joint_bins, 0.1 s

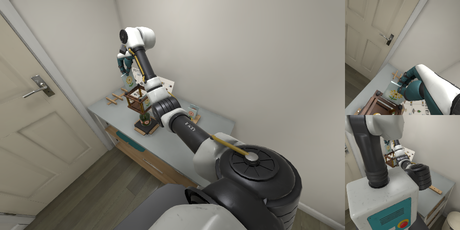R joints 64 13 71 29 -92 -15, 680 -274 1148, 13 12 -98, 93 32 16, 0, tips 15 42 124, 23 54 125, 7 54 126, -11 43 56, -22 42 51. Torso joints 375. Base. Head -41 46. Camera 64 -57 1476, 51 -46 -73, -66 -75 1

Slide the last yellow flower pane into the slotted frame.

127 128 128 128 129 128 0 128 128 128 128 128 128 128 128 128 128 128 128 128 128 128 128 128 128 128 128 128
